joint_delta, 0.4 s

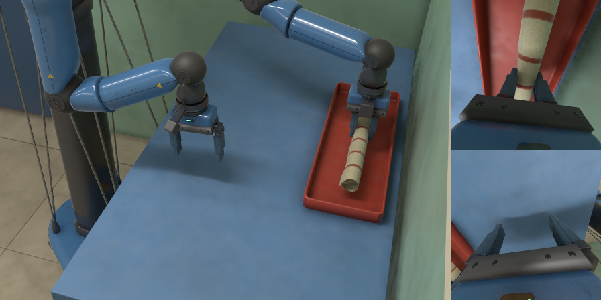R joints -13 -8 126 0 -113 -87, 371 -148 87, 7 2 -100, -98 -18 -7, 94. L joints -7 47 39 0 -86 -73, 679 140 59, 0 0 -100, 98 17 0, 35. Torso joints 698. Base. Camera 898 -1038 957, -35 68 -64, 89 46 1

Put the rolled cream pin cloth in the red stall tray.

L494454527500519507490 B500500500
